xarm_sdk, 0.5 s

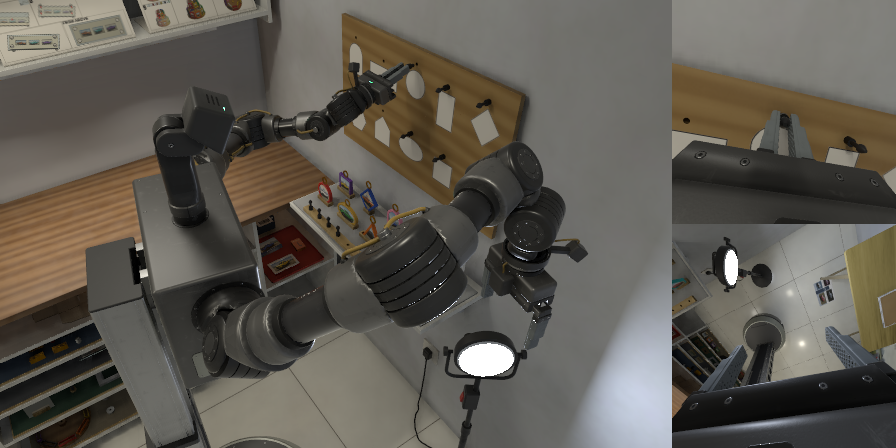R 501 -382 519, 0 0 -100, 0 -100 0, 110. L 710 415 605, 93 19 31, 20 -98 0, 13. Base. Camera 30 -828 1209, 27 72 -63, 93 -37 -3
right.set_servo_cartesian([501.3, -382.1, 519.4, -180.0, 0.0, 0.0])
right.set_gripper_position(850)
left.set_servo_cartesian([709.5, 414.6, 604.8, 0.2, -72.1, -168.6])
left.set_gripper_position(98)
base.move(0.0, 0.0, 0.0)

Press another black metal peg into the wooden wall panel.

right.set_servo_cartesian([501.2, -382.2, 519.4, -179.9, 0.0, 0.0])
left.set_servo_cartesian([720.3, 416.1, 603.1, 0.7, -71.6, -167.8])
left.set_gripper_position(0)
base.move(-0.1, 0.0, 0.0)
